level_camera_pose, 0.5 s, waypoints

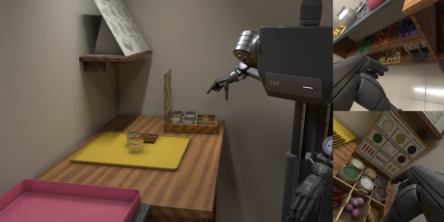R 256 349 1742, -25 97 8, -92 -26 29, 60, tips 13 -10 103, 13 89 104, 6 36 62, -8 34 55, -18 32 50. L 384 518 897, 0 100 -1, 86 0 51, 81, tips 13 10 103, 18 -89 104, 3 -90 105, -11 -90 102, -24 -88 86. Base. Camera 521, 0 24 97, 100 0 0
R564587686475597508408474529060t500500500i500500500m500500500r500500500l500500500 L596629474500600499586500551081t500500500i500500500m500500500r500500500l500500500 B500500500

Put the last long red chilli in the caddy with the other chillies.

done
